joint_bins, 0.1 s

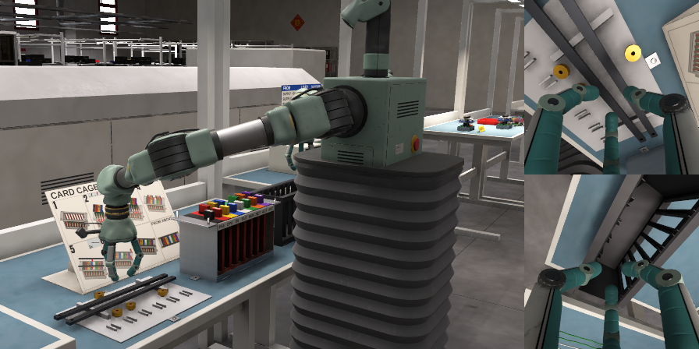R joints 108 63 -120 102 -111 89 -169, 466 -389 250, 1 1 -100, 100 -1 1, 30, tips 0 -23 147, 20 12 146, -20 11 147. L joints 68 54 -90 73 -121 82 -7, 520 431 82, 0 0 -100, 100 -7 0, 36, tips 0 26 147, 23 -13 147, -23 -13 147. Torso joints 450. Base. Camera -562 1376 627, 55 -81 -20, -83 -56 2

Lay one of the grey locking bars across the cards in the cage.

128 128 128 128 128 128 128 54 128 128 128 128 128 128 128 128 128 127 127 128 125 129 126 127 65 128 128 128 128 128 128 128 128 128 128 128 128 128
